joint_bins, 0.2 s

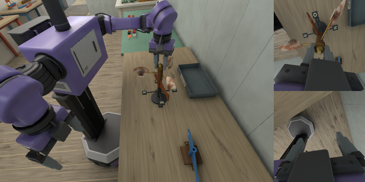R joints 97 110 113 136 -11 -146 88, 275 -403 1048, 0 0 -100, 0 -100 0, 94. L joints 86 19 113 93 -33 -147 -146, 470 24 1030, 0 0 -100, 99 -14 0, 29. Torso joints 704. Base. Camera 529 -489 1402, -24 65 -72, 96 26 -8

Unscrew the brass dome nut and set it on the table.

127 128 129 127 129 127 129 255 146 132 108 127 125 154 193 1 127 128 128 128
